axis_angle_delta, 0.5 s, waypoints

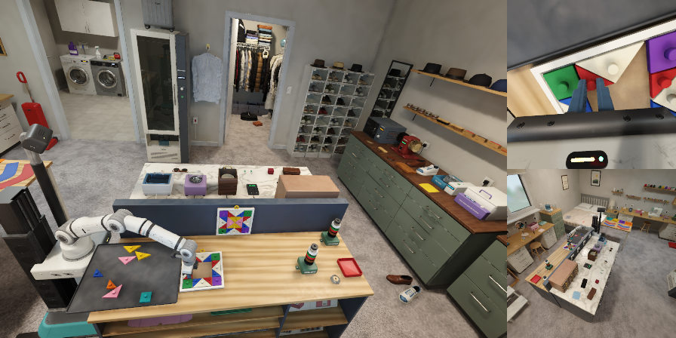R 726 -257 34, 0 1 -100, 21 98 1, 14. Base. Camera 801 -1061 1255, 20 83 -53, 98 -16 13

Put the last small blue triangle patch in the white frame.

position: 0.0 -0.1 0.1; rotation: 0.61 0.43 0.66 0.1; gripper: 2.6
base: 0.0 0.0 0.0
